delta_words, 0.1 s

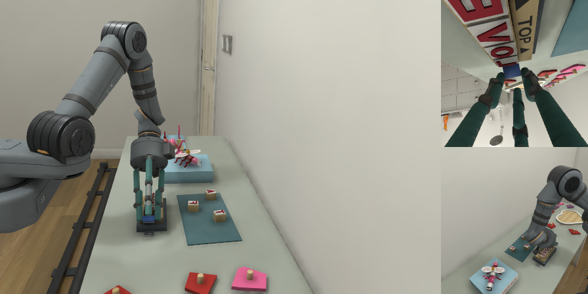R -157 446 770, 12 64 -76, 79 40 47, 35. Camera 508, 2 32 95, 100 -5 0

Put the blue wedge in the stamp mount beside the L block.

R down 2 away 2 close 1
